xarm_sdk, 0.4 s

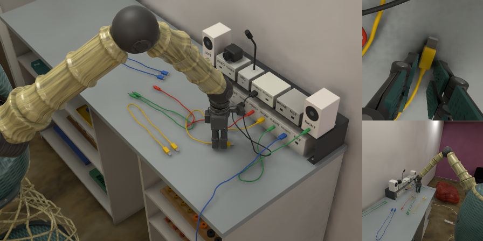R 695 -462 873, 0 -1 -100, -73 -68 0, 23. Base. Camera -214 -1402 2202, 45 57 -68, 76 -65 -4
arm.set_servo_cartesian([695.5, -461.8, 873.4, 179.9, -0.5, -47.2])
arm.set_gripper_position(177)
base.move(0.0, 0.0, 0.0)

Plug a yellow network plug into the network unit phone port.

arm.set_servo_cartesian([695.3, -461.3, 865.9, 180.0, -0.6, -47.2])
